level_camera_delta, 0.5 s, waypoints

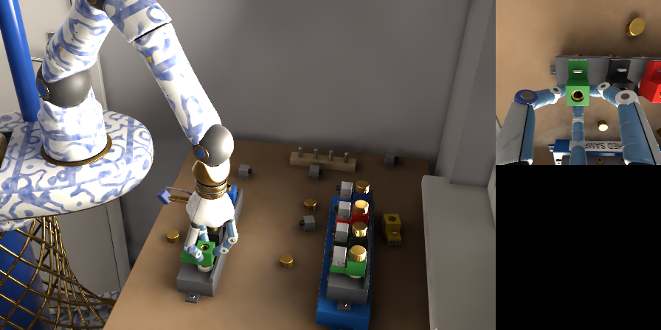R -80 848 908, -7 100 1, 64 4 77, 28, tips 0 -27 146, 21 12 145, -14 7 145. Base. Camera 1758, 0 58 82, 100 0 0

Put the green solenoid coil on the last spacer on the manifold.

R500512500500500500485t500509497i492492496m506497498 B500500500
